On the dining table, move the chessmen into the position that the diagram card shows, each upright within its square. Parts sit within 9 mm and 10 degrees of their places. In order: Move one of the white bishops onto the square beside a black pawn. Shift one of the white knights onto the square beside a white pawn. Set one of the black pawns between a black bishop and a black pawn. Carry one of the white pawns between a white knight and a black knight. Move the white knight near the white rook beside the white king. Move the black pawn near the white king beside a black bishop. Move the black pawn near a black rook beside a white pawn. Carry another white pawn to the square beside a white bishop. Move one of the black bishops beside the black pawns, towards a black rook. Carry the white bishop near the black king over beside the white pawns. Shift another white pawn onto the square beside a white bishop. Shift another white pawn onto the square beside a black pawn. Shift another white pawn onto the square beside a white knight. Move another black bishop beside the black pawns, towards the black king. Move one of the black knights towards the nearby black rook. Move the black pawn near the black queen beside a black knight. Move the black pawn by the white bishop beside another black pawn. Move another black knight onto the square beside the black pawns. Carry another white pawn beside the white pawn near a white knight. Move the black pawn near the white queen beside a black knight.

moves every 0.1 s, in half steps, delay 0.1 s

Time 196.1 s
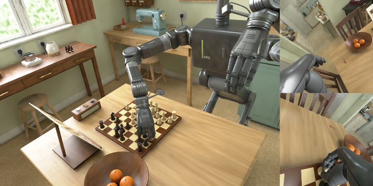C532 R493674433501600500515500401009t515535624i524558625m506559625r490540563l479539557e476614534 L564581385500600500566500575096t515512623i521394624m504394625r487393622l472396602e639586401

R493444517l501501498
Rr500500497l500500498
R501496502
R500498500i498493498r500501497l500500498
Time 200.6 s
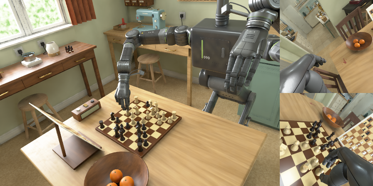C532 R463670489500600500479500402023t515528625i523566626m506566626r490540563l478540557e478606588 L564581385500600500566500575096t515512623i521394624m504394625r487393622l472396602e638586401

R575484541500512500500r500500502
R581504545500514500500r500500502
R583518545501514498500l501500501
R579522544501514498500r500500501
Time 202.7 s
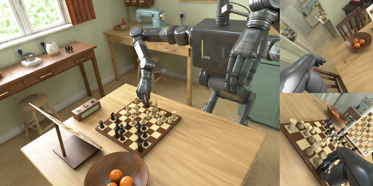C532 R491677505500600500463500407010t515534624i524558626m506560625r490540564l478539558e486605602 L564581385500600500566500575096t515512623i521394624m504394625r487393622l472396602e638586401

R465468485500482500500r500500497l501501497
R470474487500486500500
Ri498494498r500500497l500500498
hold
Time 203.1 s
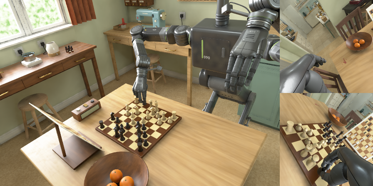C532 R486672502500600500472500404009t515534624i524557625m507559626r490540561l479540554e486603602 L564581385500600500566500575096t515512623i521394624m504394625r487393622l472396602e638586401

Rr500501497l500500498
hold
R488496497500494500500
R468492488500486500500m499495497r500501499l500501499
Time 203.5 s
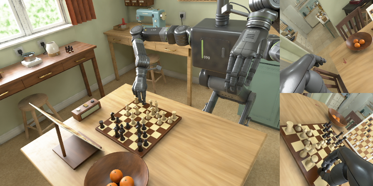C532 R486672502500600500472500404009t515534624i524557626m507559626r490541558l479540552e486603602 L564581385500600500566500575096t515512623i521394624m504394625r487393622l472396602e638586401

R446486478500476500500
R431482471500468500500
R422480468499464502500r499501499l500501499e475498457
R420478468499462502500
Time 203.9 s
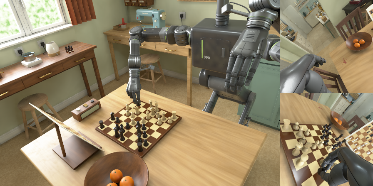C532 R476670499501600500486501401009t515534624i524557626m506559625r490541557l478541552e484604598 L564581386500600500566500575096t515512623i521394624m504394625r487393622l472396602e638586401

R418478467499462502500
R420482468500460500500
R426498470500462500500
R431522471499466502500
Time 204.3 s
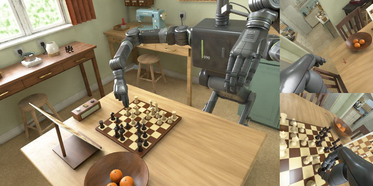C532 R457666491500600500516500401009t515534624i524557626m506559625r490542556l478542551e477605583 L564581385500600500566500575096t515512623i521394624m504394625r487393622l472396602e638586401

R446544480499474502500
R470550489499486502500
R490544497499494502500
R499526502
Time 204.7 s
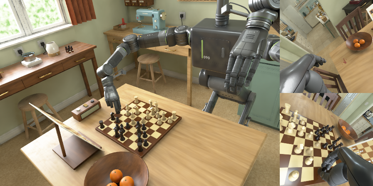C532 R448675487500600500531500405009t515534624i524557626m506559625r490542556l478542551e474611574 L564581385500600500566500575096t515512623i521394624m504394625r487393622l472396602e639586401

R499510502
R502502501
hold
R502500501
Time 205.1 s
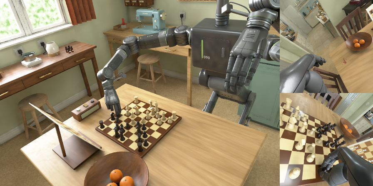C532 R448677487499600500532500405009t515534624i524557625m506559625r490542556l478542551e474611574 L564581386500600500566500575096t515512623i521394624m504394625r487393622l472396602e639586401

hold
Rt501508498i499495499m500497499r500501500
Rt500503499i500498499m500499499
R502498501t500499500i500501500m500501500r500499500
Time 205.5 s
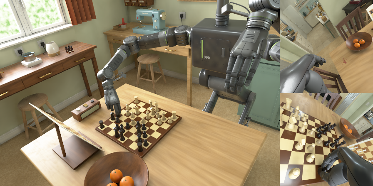C532 R448677487499600500532500405009t515534624i524557626m506559625r490542556l478542551e474611574 L564581385500600500566500575096t515512623i521394624m504394625r487393622l472396602e639586401

Rt500499500m500501500r500499500
Rt500498500i500502500m500502500
Rt500498500i500503500m500503500
R502494501t500494500i500508500m500506500r500500501l500499501
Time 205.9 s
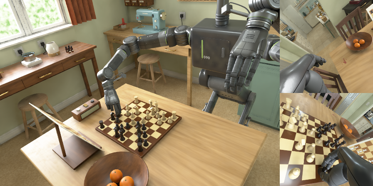C532 R448677487499600500532500405014t515531624i524560626m506562625r490542556l478542551e474611574 L564581385500600500566500575096t515512623i521394624m504394625r487393622l472396602e638586401

R502486501t500490500i500513500m500511500r500498503
R501474502t500485500i500516500m500515501r500499506l500499504
R503454505500502500500t500483500i500517500m500517501l501499503
R505436512500506500500t500485500i500514500m500514500r500500503l501499506
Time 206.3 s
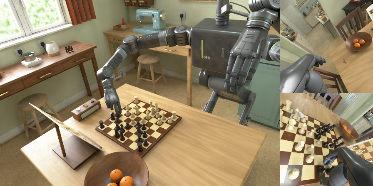C532 R448674487499600500532500405040t515519624i524575626m506575625r490540561l478540553e474611574 L564581385500600500566500575096t515512623i521394624m504394625r487393622l472396602e638586401

R510426524500516500500r500500502l501499504e508468538
R511426539500524500500r500500502l500500504e515462556
R514440550500530500500r500500502l500500502
R516454557501536498500r500500502
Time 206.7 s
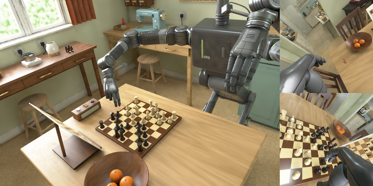C532 R449659494499600500517500401064t515507624i524586626m506586625r490540564l478539559e477603586 L564581385500600500566500575096t515512623i521394624m504394625r487393622l472396602e638586401

R516464559501538498500r500500502
R516466559500538500500
R518468560500536500500
R518468560500538500500
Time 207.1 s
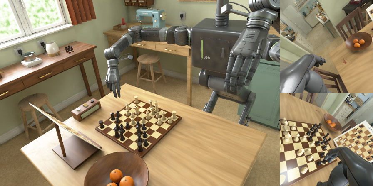C532 R452653505500600500493500400064t515507624i524586626m506586625r490540566l478539559e483601597 L564581386500600500566500575096t515512623i521394624m504394625r487393622l472396602e638586401

R516468559500538500500
R518468558500538500500
R518468558501536498500
R518468558501536498500
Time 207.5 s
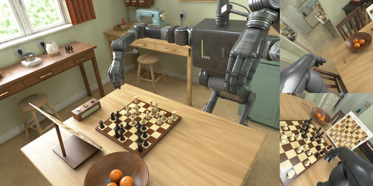C532 R455646518500600500464500407064t515507624i524586626m506586625r490540566l478539559e494599612 L564581386500600500566500575096t515512623i521394624m504394625r487393622l472396602e638586401

R514472550500532500500
R511478539500526500500
R508486523500514500500
hold
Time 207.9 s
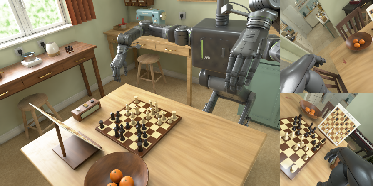C532 R457642526500600500448499415064t515507624i524586626m506586625r490540566l478539559e501598619 L564581386500600500566500575096t515512623i521394624m504394625r487393622l472396602e638586401

hold
hold
hold
hold
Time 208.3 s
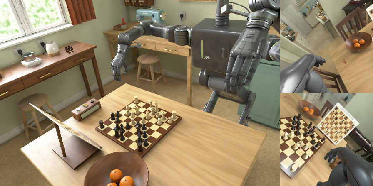C532 R457642526500600500448500415064t515507624i524586626m506586625r490540566l478539559e501598619 L564581386500600500566500575096t515512623i521394624m504394625r487393622l472396602e638586401

hold
hold
hold
hold
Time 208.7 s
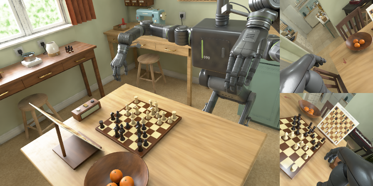C532 R457642527500600500448500415064t515507624i524586626m506586625r490540566l478539559e501598619 L564581386500600500566500575096t515512623i521394624m504394625r487393622l472396602e638586401

hold
hold
hold
hold
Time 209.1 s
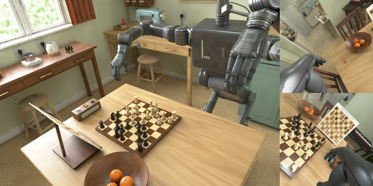C532 R457642527500600500448500415064t515507624i524586626m506586625r490540566l478539559e501598619 L564581386500600500566500575096t515512623i521394624m504394625r487393622l472396602e638586401

done
